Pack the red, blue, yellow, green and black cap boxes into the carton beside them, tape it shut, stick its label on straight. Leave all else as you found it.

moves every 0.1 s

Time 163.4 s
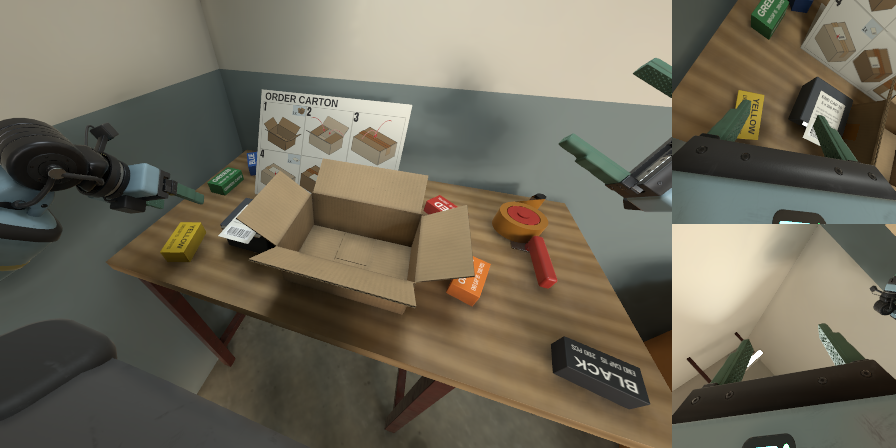C543 R577523326429462559437571469092e633550219 L415583352519580557598483492088e363576270

R503493482513498488500 L469536491496495514500
R503493481513498487500 L475538496496495515495
R503494481513498487500 L485536501497497511500
R502496481513498488500 L494532504498498505494
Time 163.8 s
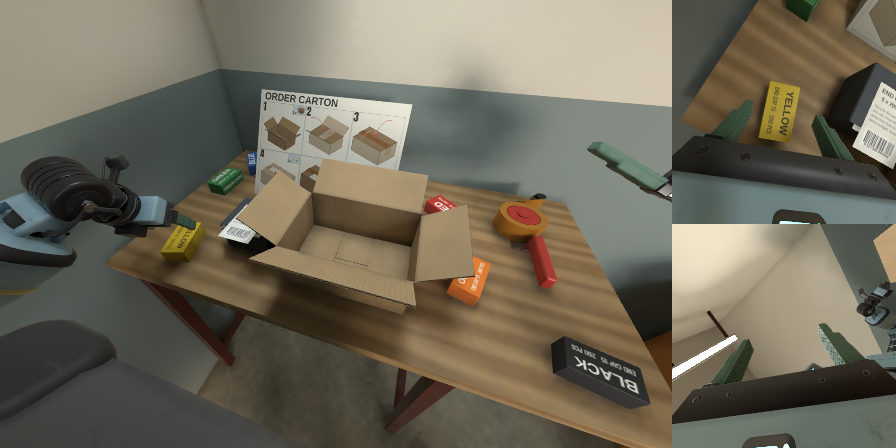C543 R578520318420466550453587483092e634548215 L405598351501585553600500498079e362579264

R503499481513498488500 L498530505499499501500
R505503481513498487500 L500528506500500500493
R505505481513497487500 L501524505
R505506482513497488500 L501520504500500500479
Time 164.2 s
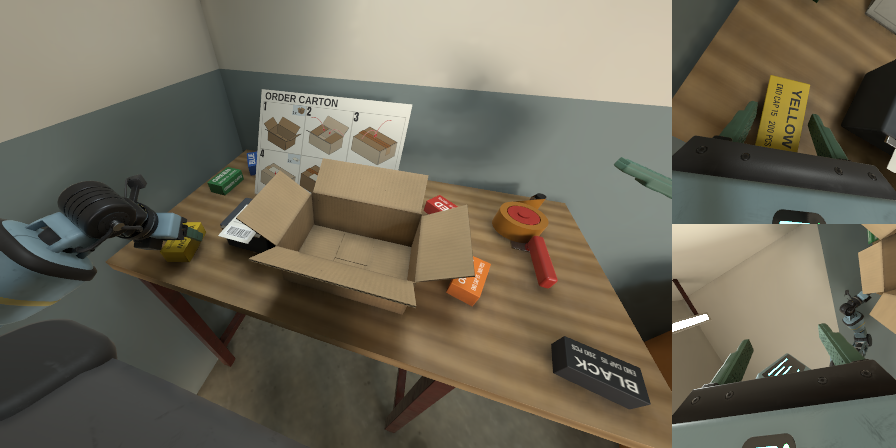C543 R580521309413473541471596500092e635547211 L405610354501585553600500498066e363583263

R505507482513497488500 L500513503
R505508482513497488500 L500505501
R503506488509498491500
R501503496
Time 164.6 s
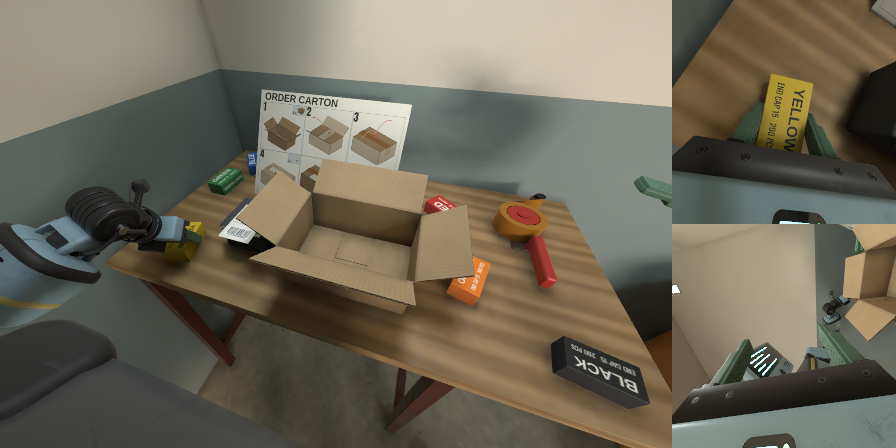C543 R582524303408481535485598515092e635547208 L405611354501585553600500498054e364584263

hold
R500500501500500500500
hold
R501503498502498497500 L503494500496500502500
R503508495505496492500 L507482501492499505500e498475527
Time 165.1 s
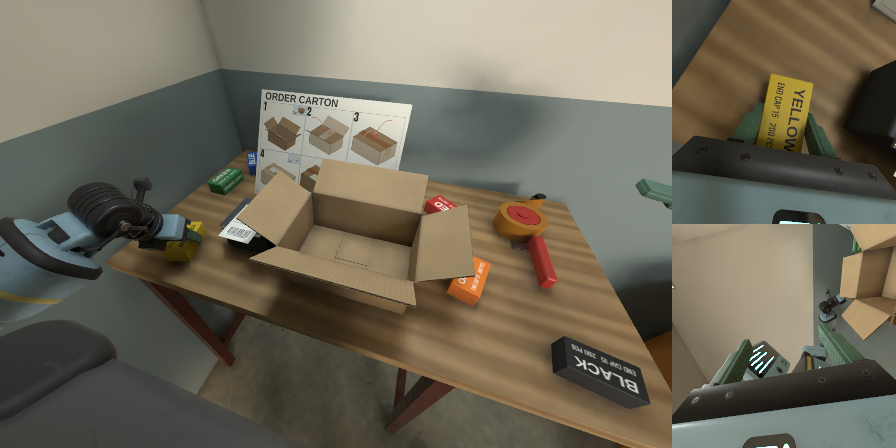C543 R582525302407484532489598517092e636547208 L407610354499587550600502498054e364582264

R505510494506495490500 L509471501490499507500e497462535
R506508493507495490500 L510469500491499507500e503471534
R505505492507496491500e500494503 L512469500492499505500
R504502492507496492500 L514469501493499504500
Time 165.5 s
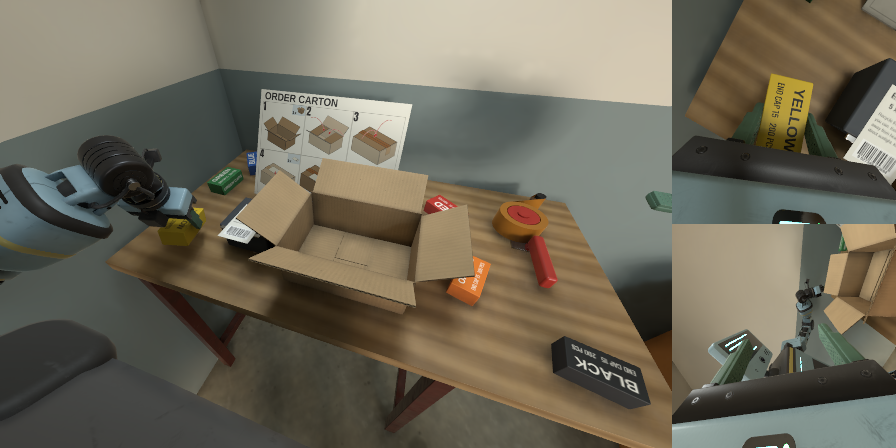C543 R584528299403494525501596527092e635545209 L411596354490592538599511499054e366572279

R505500492507496492500 L516469501494499504500
R504499491507495492500 L518470501495500504500
R504497490508495492500 L519470501495500503500e520489529
R503496489508496492500 L519472501496500503500e510471524
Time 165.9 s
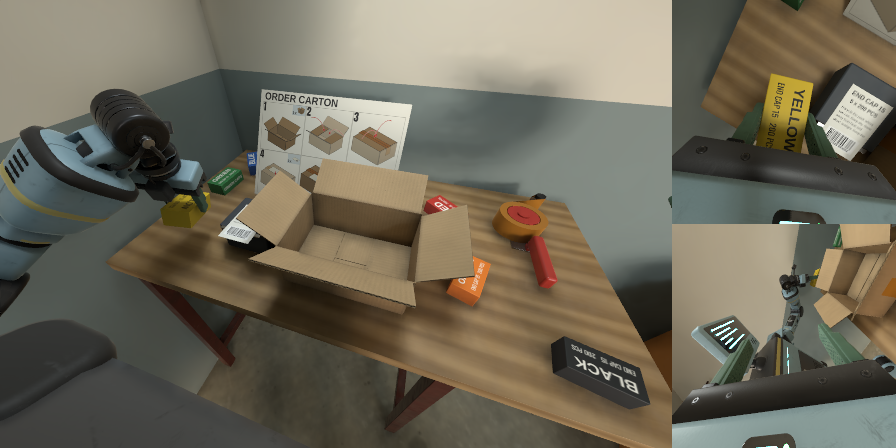C543 R586528295402504518511592538092e635543210 L419584355484594530599517499054e375570292

R501495489507497493500 L518473501497500502500e506463520
R501495489507497493500 L516474500497500502500e504461516
R501495489508496493500 L517474500496500502500e506459515
R502499489508496493500 L519474500496500502500e509461514
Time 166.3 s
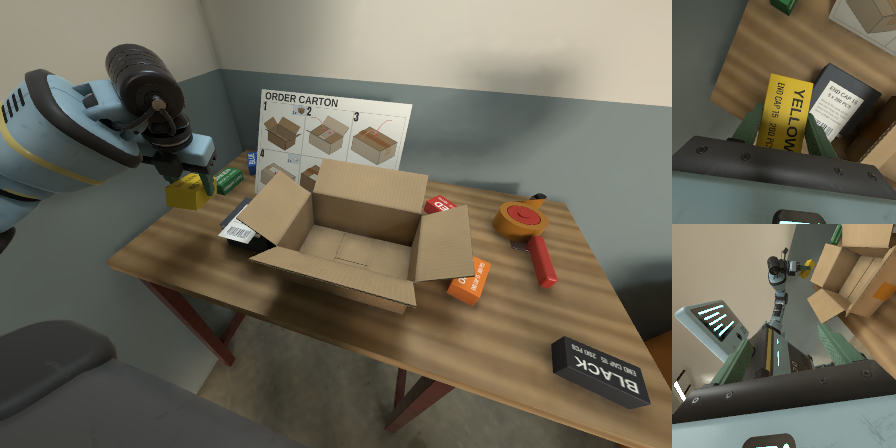C543 R587526291402512514517586548092e635541209 L425574354481595525598520498054e378553300

R502500489508497493500 L521473500497500501500e512463513
R503503488509497493497 L523471500497501501500e516461513
R504508486512496491497 L529466500497501502500e522457515
R505513486513496490500e502499494 L534462499497501502500e529453514
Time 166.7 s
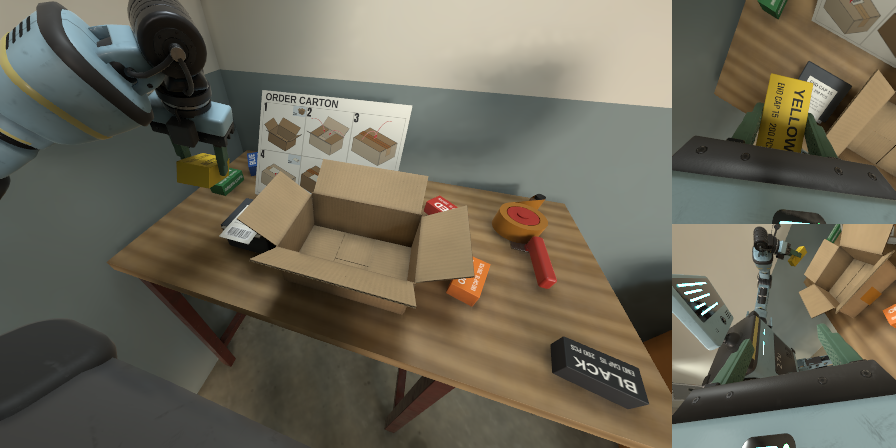C543 R588528286403521512524575561089e636541206 L436562354479596520597522496054e386537306

R506516486513496489500 L537462498497501502500e533454512
R505518487514497488500 L539463498497501501500e536459510
R505519488515497488500 L541465497498502500500e537464508
R505524490513498488500 L543470497498502500500e538467505
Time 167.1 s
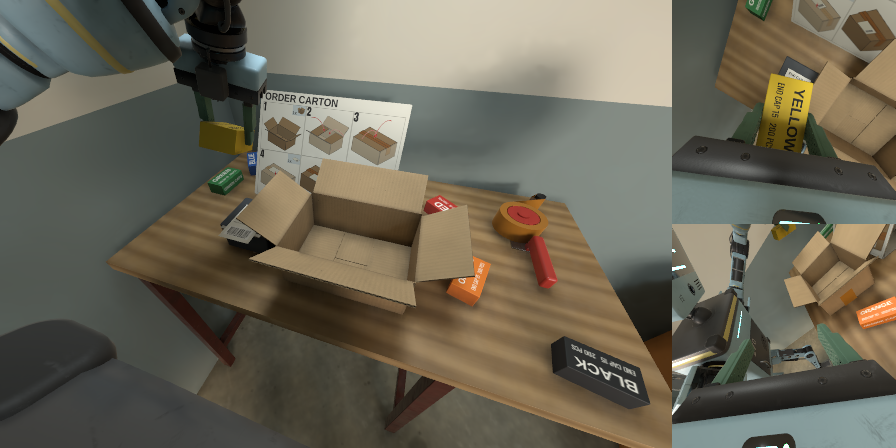C543 R590537279408537514533553578089e636541200 L455544353477596516597524493054e401518310

R505526492513499487500 L546473496499503499500e538464500
R506529493512499487500 L549479495501504497500e536467497
R506531494512499486500 L551487494503504496500e534479499
R506534496511500485500 L551498494505505495500e529492502
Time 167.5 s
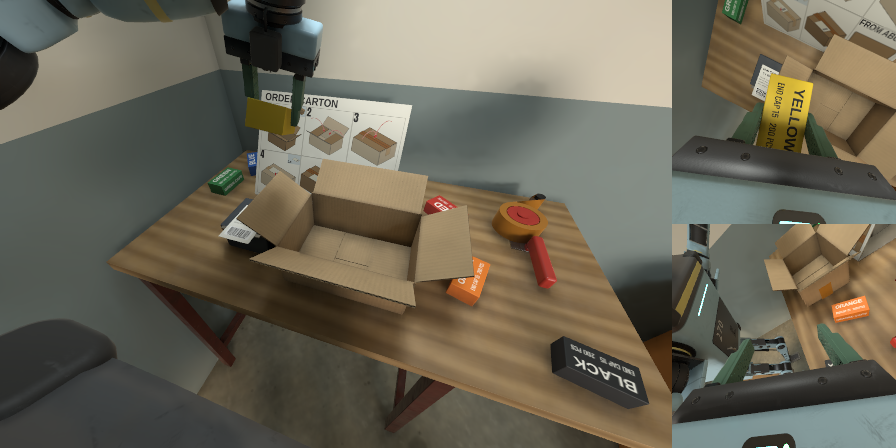C543 R593550277417552521541530586089e636542192 L477537351482597519597520488054e417505310

R507538498510501485500 L548514494507507493500e518503505
R510541499508502485500 L543528494508508491500e507511507
R517544501507502484500 L533539496510508490500e495516507
R522548502504502484500 L524547498511508490500
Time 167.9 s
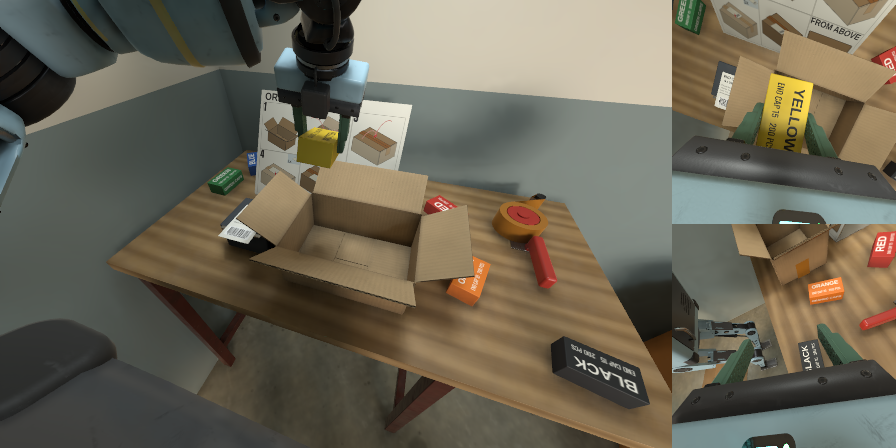C543 R597566277430565529547511588089e635543184 L492548348495595531597512480054e422509313

R523550502502502484500 L516550500511508491500
R520551502499502483500 L511551502511507491500
R511553501495502483500 L507552504511507491500
R502546501494501486500 L504544504510507492500
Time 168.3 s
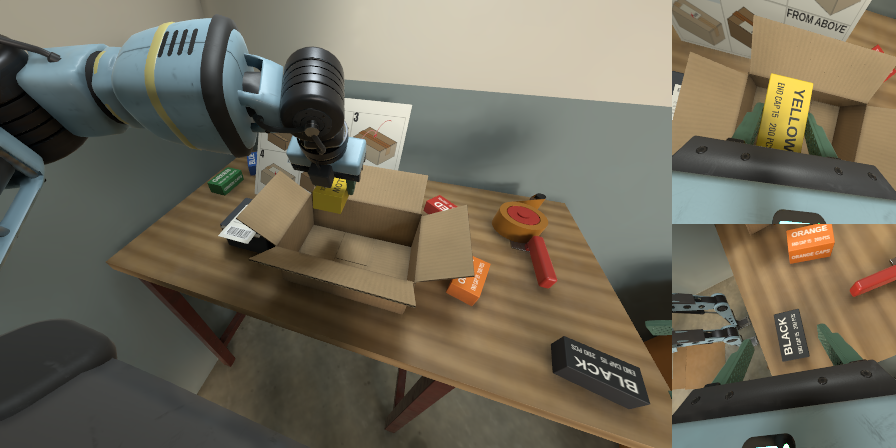C543 R605591277451582529551500586089e635545184 L498572349514587548595502469054e415520316

R499526501496500492500 L501525502506504495500
R500507500 L500506500
hold
hold
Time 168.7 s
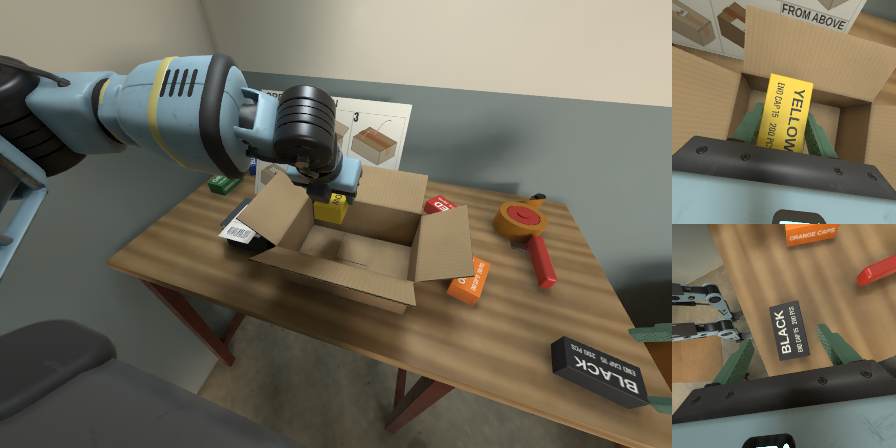C543 R605595277454585527551500586089e635546186 L498576349517585550595500468054e412525317

R498513503500500500495 L500519501e503506502
R496526506500499500491 L499538502e503515504
R495532507 L499546503e502521505
R495530507500499500492e501504506 L499545503e503521504
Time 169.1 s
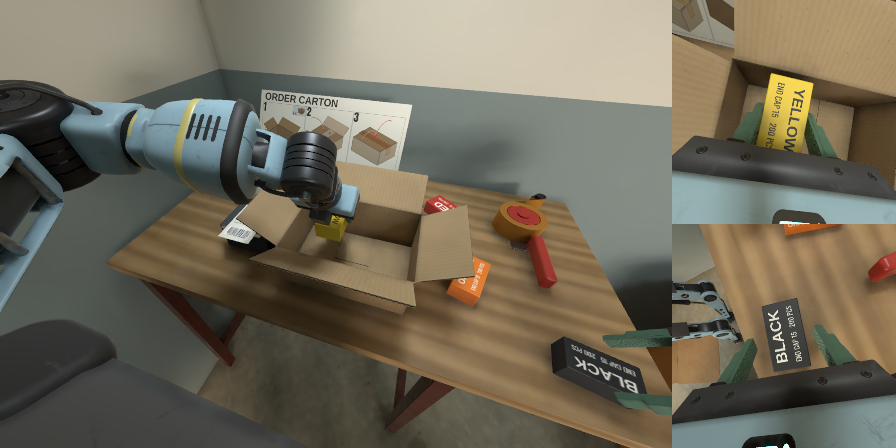C543 R603606280454585526550500587074e636548188 L498592350517585550595500468054e413530318

R496526504e500507510 L499543502500499500500
R497520503500500500479e500507507 L499539501
R498512501e500505504 L499533500
Re500501501 L500524501500500500510
